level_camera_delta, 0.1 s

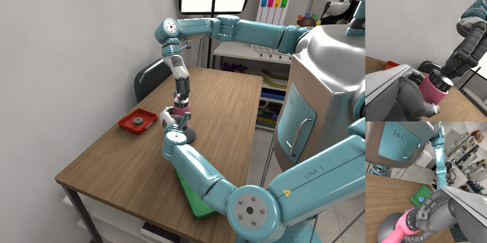R -4 344 636, 0 100 0, 34 0 -94, 20, tips 16 26 124, 24 62 125, 6 61 125. L -6 425 640, 53 22 82, 84 0 -54, 52, tips 15 -11 124, 21 -79 126, 4 -78 126. Base. Camera 541, 0 59 81, 100 0 0

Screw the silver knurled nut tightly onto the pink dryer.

R499501500500524500485t500513497i499495498m500493497 L499500499500500500485t503462491i499525495m500514497 B500500500
